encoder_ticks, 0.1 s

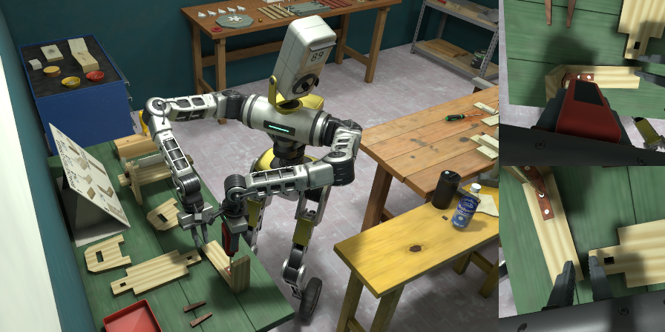R joints 106 33 -122 98 100 -47 3, 489 -100 907, 17 26 -95, 84 -55 0, 20. L joints 107 13 -107 73 108 -78 16, 521 27 1005, 6 -6 -100, -65 -76 0, 42. Torso joints 409. Base. Camera 1275 452 1988, -70 -34 -63, -45 90 1
3251,2423,656,3167,3181,1510,2083,20,3264,2193,832,2879,3282,1163,2230,42,409,0,0,2048

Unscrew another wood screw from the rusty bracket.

3251,2422,655,3167,3180,1511,2083,20,3271,2188,838,2924,3278,1169,2278,32,409,0,0,2048
